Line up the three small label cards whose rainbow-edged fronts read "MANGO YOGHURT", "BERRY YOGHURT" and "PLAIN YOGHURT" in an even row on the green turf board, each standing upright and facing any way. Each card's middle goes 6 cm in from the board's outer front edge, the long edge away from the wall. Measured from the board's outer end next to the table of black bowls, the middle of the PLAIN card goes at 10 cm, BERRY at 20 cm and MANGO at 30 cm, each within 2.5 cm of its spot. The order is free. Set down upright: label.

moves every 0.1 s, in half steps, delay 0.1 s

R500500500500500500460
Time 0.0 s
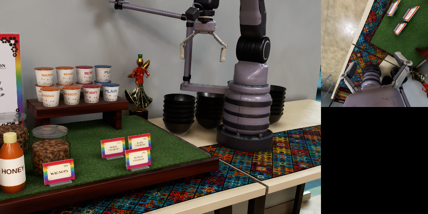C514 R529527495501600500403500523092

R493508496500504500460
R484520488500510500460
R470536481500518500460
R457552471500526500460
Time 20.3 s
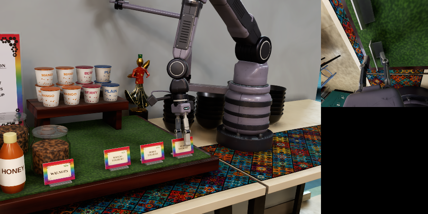C514 R520584500513597479449524582027

R496444507
R497430505500500500540
R500420500500500500540
R504422493501500498540
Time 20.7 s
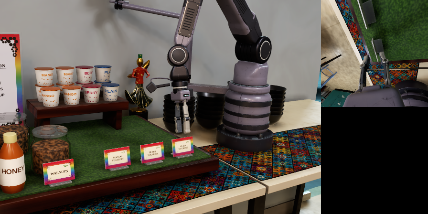C514 R519571501512597479449524582029

R505434491500500500540
R504448493500500500539
R503464495
R502478497
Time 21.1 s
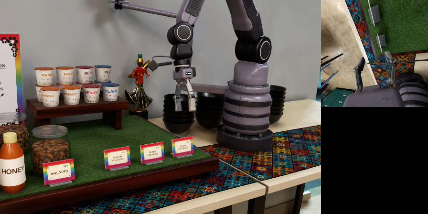C514 R520558500513597479449524583062

R501490498
hold
hold
R500500500
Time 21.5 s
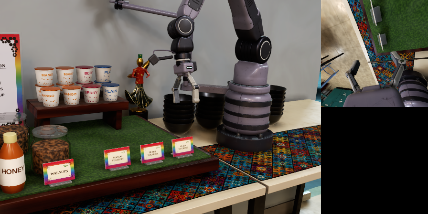C514 R520556499513597479449524583079

hold
hold
hold
hold
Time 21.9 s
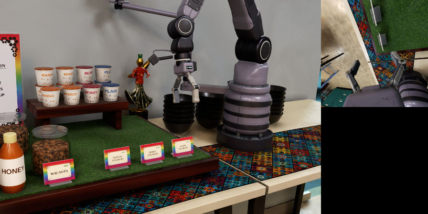C514 R520556499513597479449524583079

hold
hold
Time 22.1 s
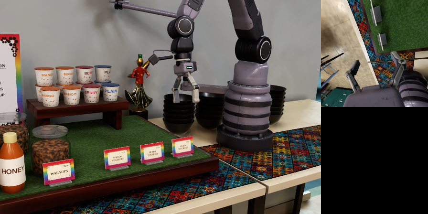C514 R520556499513597479449524583079

hold
hold
hold
hold
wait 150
done
